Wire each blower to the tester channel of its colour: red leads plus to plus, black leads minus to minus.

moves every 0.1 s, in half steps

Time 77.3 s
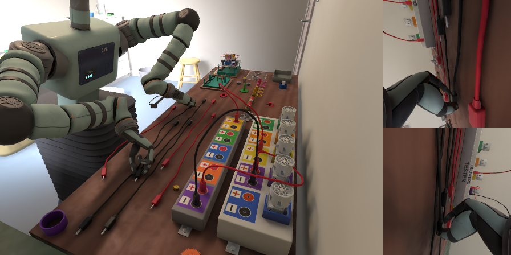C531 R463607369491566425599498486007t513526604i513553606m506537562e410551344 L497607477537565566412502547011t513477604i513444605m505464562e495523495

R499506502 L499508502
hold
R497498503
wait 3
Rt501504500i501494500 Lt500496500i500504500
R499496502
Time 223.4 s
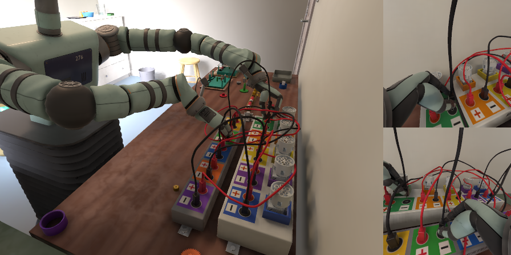C531 R527592395551581530550500413002t513529605i514549606m506538553e440546351 L560584406481581444405500532002t511471605i513452606m506462553e491540488

hold
hold
hold
hold
hold
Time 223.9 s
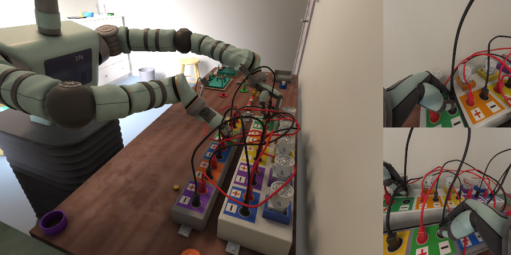C531 R527592395551581530550500413002t513529605i514549605m506538553e440546351 L560584406481581444405500532002t511471605i513452606m506462553e491540488

L492500502
L490504503e501502496
L490506503
L494506502
L497506503t503488496i502512495
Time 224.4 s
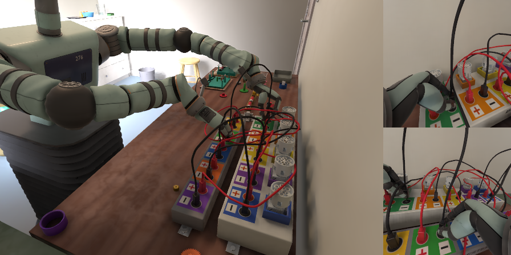C531 R527592395551581530550500413002t513529605i514549605m506538553e440546351 L559586407481581444405500532002t511471605i513452606m506462553e491540489

L497504503t503486496i502514495
Lt503484495i503516494
Lt503482494i503518493
L496498501t504480493i504520492
Lt504479492i502521490
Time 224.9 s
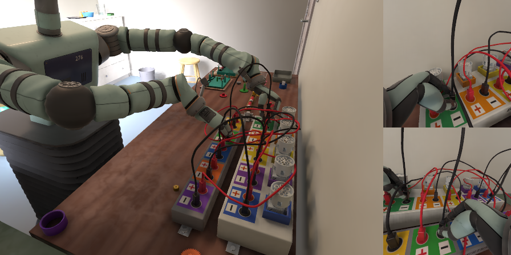C531 R526592395551581530550500413002t513529605i514549605m506538553e440546351 L560587407481581444405500532001t511471605i517453606m506462553e491540488

hold
Lt504478492
hold
hold
R498498501 L496500499
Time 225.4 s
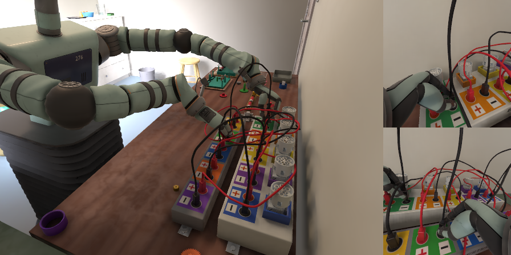C531 R527592395551581530550500413002t513529605i514549605m506538553e440546351 L560587407481581444405500532001t511471605i514453606m506462553e491540488

R498502501 L496504499
R496506499 L496508501
R496512499t500511497i501489497 L496512501
R498514501t501513496i502488496 L496514501
R498518501501502502500t501515495i502486495 L496516501
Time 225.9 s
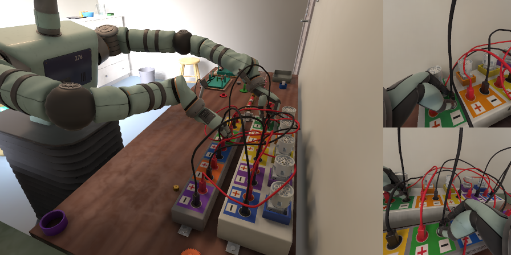C531 R526594395552580529550499413002t513529605i513549606m506538553e440548351 L559589407482581444405500531001t511471605i514452606m506462553e491542488

R500520500t501516494i503483493 L496520499
R500520500t501518493i503482492 L496522499
Rt501519492i503480491
hold
hold
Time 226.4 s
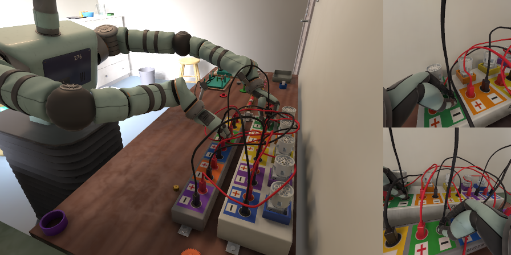C531 R526595395552581528549499413001t515530604i516549606m506538552e440549352 L559590408482580443405501531000t512469605i513451606m506462553e491543488

Ri501480491
hold
hold
hold
R498506501t500517493i502481492 L496504499t502481492i503521491
R498500499t499509497i501490496m500499504 L496498499t502490496i502512495m500500503
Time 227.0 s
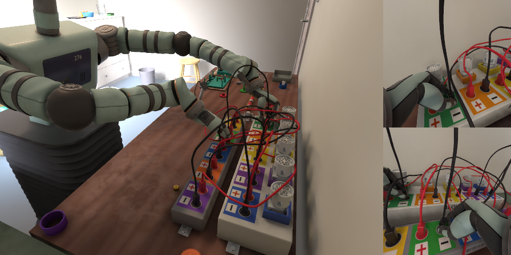C531 R526595395552581528549499413001t515530604i514549606m506538552e440549352 L559590408482580443405500531000t512469605i514451606m506462553e491543488

R498498499t498498500i498500499m500499505 L496496499t500502499i499500498m500502505
R496492499t498493500i496506499m500499509 L494490502t500508500i498494499m500501508
R481472491t498492500i498507499m500500509e493480483 L498474513t500508500i498493499m500500506
R464448484i498507499e486466467 L500452527t500507500i499493500m499499506
R448426478t500497500i499504500e478458454 L495434539t500503500i499497500m499499504
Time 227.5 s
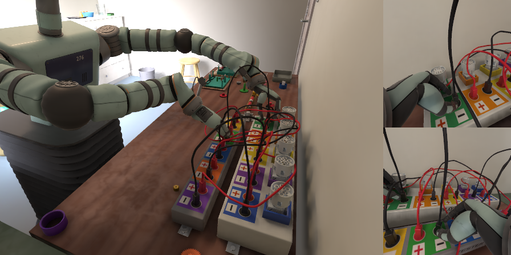C531 R523590394551581529549500413011t513523604i513556605m505536562e438544347 L560586411481581444405500532011t512477604i513444605m505463562e491539492

R438412475500498500500i499501500m500501503e473450450 L491420547m500500503
R436406480497494503500i500499501m500501501 L486414550505500496500t500499500i500501500m500500501
R437408483493488506500m500500499 L479418548510502497500m500500499
R438412481488480510500 L474422545513502496500e484444536
R438416473487474512500 L465424544515502495500e481438535
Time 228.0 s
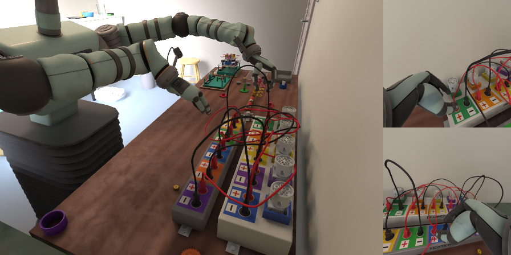C531 R506566388546584529557498418012t513522604i513557606m506537564e429529334 L556565424483584449405501532012t512477604i513443605m505463563e488525506

R433426457486474515500m500500499 L451432546517504495500
R430440441486472515500 L439446547519504494500
R433452428486472515500 L430456546519504494500
R434464419486472515500 L423466544519504494500
R439474414485472513500 L419476545519504494500
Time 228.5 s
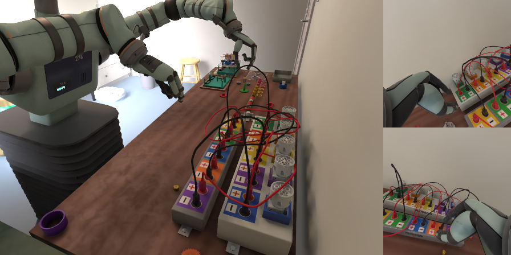C531 R488552372527592527576496436012t513522604i513556606m506537563e408520319 L540552437488593464406501534011t512477604i513444605m505463563e479512521

R442482411485472513500 L417484543519504494500
R444488408486472515500 L416488542520504496500
R446492410486474515500 L418492541520502496500
R452494416487476512500 L425496535517502495500
R461496430488480510500 L436498530514504498500
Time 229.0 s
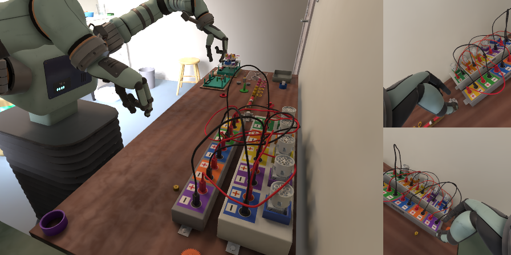C531 R473549347510598519590499457012t513522604i513556606m506537563e384520310 L519549448494598480407501536011t512477604i513444605m505463563e469508534

R475498459493488506500 L461500518508502500500
hold
hold
hold
hold
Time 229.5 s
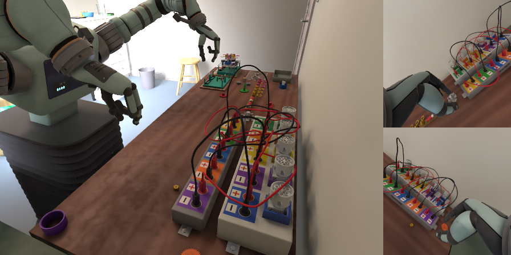C531 R470550342507598517593500462012t513522604i513556606m506537563e379520310 L515550451494598484407500537011t512477604i513444605m505463563e467508536

hold
L496496501
R499496502 L497496503
L497498503
hold
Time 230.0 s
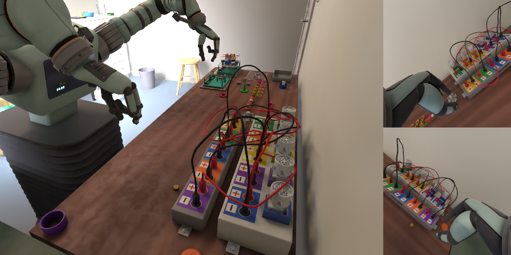C531 R470549342507598517593500462012t513522604i513556606m506537563e380520310 L514549451494598484407500537011t512477604i513444605m505463563e467508537

hold
hold
L516500489496500501500t500498500i500502500m500500499e511494482
L537506478492500502500t501493499i501506499m500500498
L557510468488498503500t501500500i500501500m500501500
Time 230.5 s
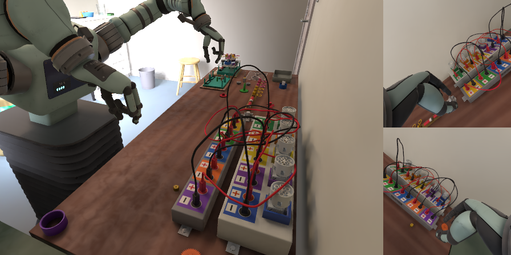C531 R470549342507598516593500462012t513522604i513556606m506537563e380520310 L520551448492598480407500537007t513474604i513447605m505463562e468508534

L569514459485498505500t500502500i500499500
R498498501 L576518454483498505500m500500501
L576520454483496505500
L576522453483496505500
L574524453482498503500
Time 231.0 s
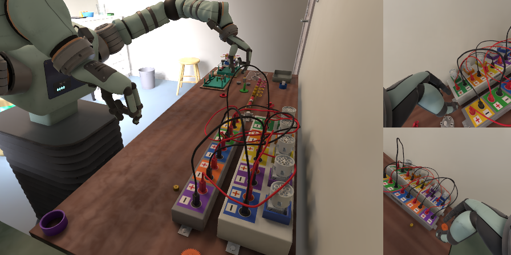C531 R470549342507598516593500462012t513522604i513556606m506537563e379520310 L541556434486593466406499535011t513477604i513445605m505463563e480513520

L571530452482496503500
L569536450483496505500e535544429
L562544450483496505500
L552554451482496503500
L536566452480496504500
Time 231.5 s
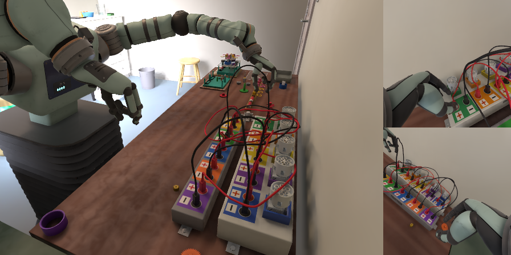C531 R470550342507598516593500462012t513522604i513556606m506537563e379520310 L557567421483586453406499533011t513477604i513445605m505463563e489525502

L521574452482496503500
L511574453488498501500
L503570455494498500500
L496556464
L491538476
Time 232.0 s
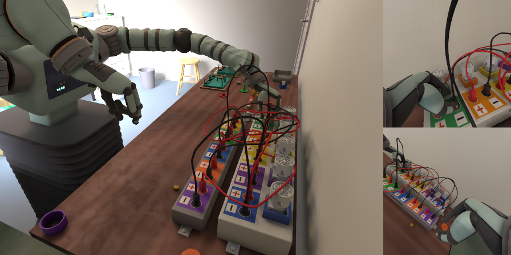C531 R470549342507598517593500462012t513522604i513556606m506537563e379520310 L560586408482581445405500531011t513477604i513445605m505463561e491540490

L492522488
hold
L498506499499500502500
Lm500500503
hold
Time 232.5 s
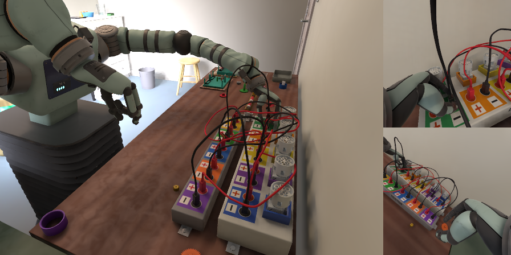C531 R470550342507598517593500462012t513522604i513556606m506537563e379520310 L560588407482581444405500531010t513477604i513445605m505464560e491542488

Lt500497500i500502500
Lt500495500i500504500m500499502
hold
Lt500496500i500504500
Lt500501500i500504500
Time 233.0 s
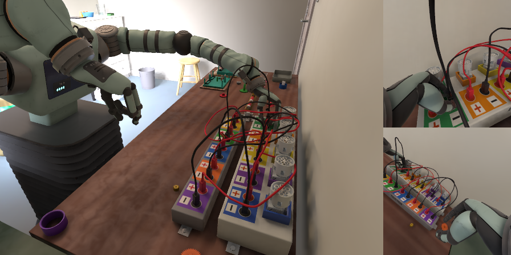C531 R470550342507598517593500462012t513522604i513556606m506537563e379520310 L560589407482581445405500531004t513473604i513449605m506463562e491542488

Li500504500
Li501505500
Lt500492498i501506498
Lt502478492i504519491m500500498
Lt504467484i506530482m500500497
